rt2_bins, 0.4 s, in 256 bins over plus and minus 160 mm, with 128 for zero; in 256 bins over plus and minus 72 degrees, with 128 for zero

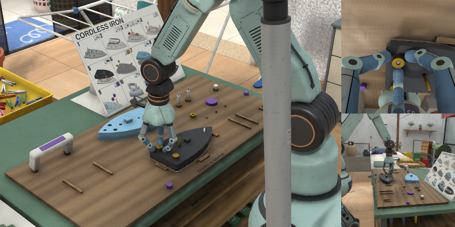R 390 58 62, 0 0 -100, -42 -91 0, 26, tips 0 -21 146, 18 10 147, -18 11 146. Base. Camera -476 990 912, 57 -65 -50, -75 -66 0

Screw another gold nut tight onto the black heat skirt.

0 128 128 128 128 128 213 208 128 128 128 128 128 128 128 128 128 128 128 128
